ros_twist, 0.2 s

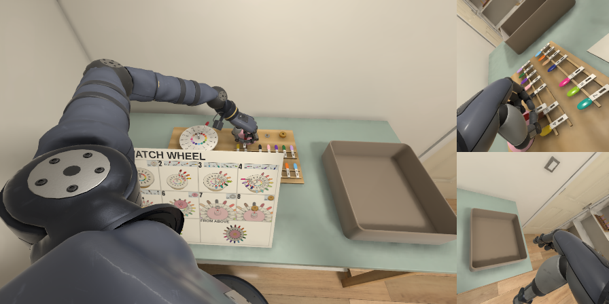R 475 -183 417, 0 0 -100, 100 0 0, 96, tips 15 -12 123, 21 106 124, 4 106 125, -13 107 122, -28 104 102. L 538 355 50, 2 -2 -100, -58 81 -3, 0, tips 18 -35 106, 19 -55 108, 7 -44 71, -10 -40 62, -21 -39 56. Base. Head 43 51. Camera 106 51 646, 46 42 -78, 68 -74 0

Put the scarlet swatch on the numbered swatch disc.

right_twist: {linear: {x: 0.000, y: 0.000, z: 0.000}, angular: {x: 0.00, y: 0.00, z: 0.00}}
right_gripper: {position: 0.096}
right_thumb: {thumb_x: 0.000, thumb_y: 0.000, thumb_z: 0.000}
right_index: {index_x: 0.000, index_y: 0.000, index_z: 0.000}
right_middle: {middle_x: 0.000, middle_y: 0.000, middle_z: 0.000}
right_ring: {ring_x: 0.000, ring_y: 0.000, ring_z: 0.000}
right_little: {little_x: 0.000, little_y: 0.000, little_z: 0.000}
left_twist: {linear: {x: -0.040, y: 0.132, z: 0.035}, angular: {x: 0.03, y: 0.03, z: -0.44}}
left_gripper: {position: 0.000}
left_thumb: {thumb_x: 0.000, thumb_y: 0.000, thumb_z: 0.000}
left_index: {index_x: 0.000, index_y: 0.000, index_z: 0.000}
left_middle: {middle_x: 0.000, middle_y: 0.000, middle_z: 0.000}
left_ring: {ring_x: 0.000, ring_y: 0.000, ring_z: 0.000}
left_little: {little_x: 0.000, little_y: 0.000, little_z: 0.000}
cmd_vel: {linear: {x: 0.000, y: 0.000}, angular: {z: 0.00}}
head: {pan: 0.00, tilt: 0.00}
